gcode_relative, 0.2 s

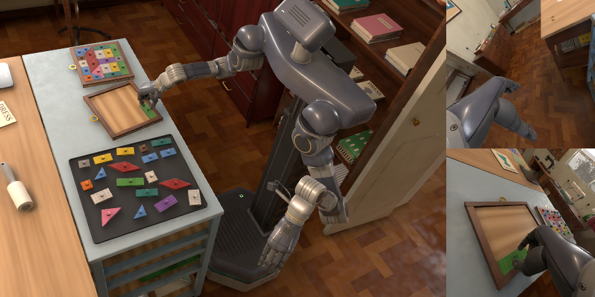R 398 -398 60, 0 0 -100, 69 -72 0, 11, tips 15 28 124, 15 65 126, 6 44 68, -10 41 61, -22 40 55. L 309 420 170, 0 0 -100, -87 -50 0, 96, tips 15 12 123, 21 -106 124, 4 -106 125, -13 -107 122, -28 -104 102. Base. Camera 848 786 1296, -39 -52 -75, -88 46 14

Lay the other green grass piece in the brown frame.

T1 G91 G1 X17.3 Y29.7 Z11.4 A0.0 B0.0 C5.4 S11.2
T1 M100 (ring) 0.0 0.7 1.8
T1 M100 (little) 0.8 -1.3 2.3
